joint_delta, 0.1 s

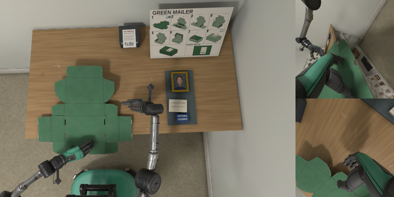R joints 76 31 -29 48 74 -91 87, 692 -243 897, 8 94 -34, 25 -34 -91, 52, tips 15 13 124, 21 80 125, 4 80 125, -12 81 122, -27 83 109. L joints 32 34 -40 128 40 -67 -39, 454 15 802, 51 0 -86, -6 100 -4, 96, tips 14 13 123, 21 -106 124, 4 -106 125, -13 -107 122, -28 -104 102. Torso joints 176. Base. Camera 526 -355 1928, 18 0 -98, 0 -100 0

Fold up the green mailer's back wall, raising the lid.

R483473520457528519470499t500500500i500500500m500499500r500500500l500500500 L497501500496501507496500t501500500i500500500m500500500 B500500500
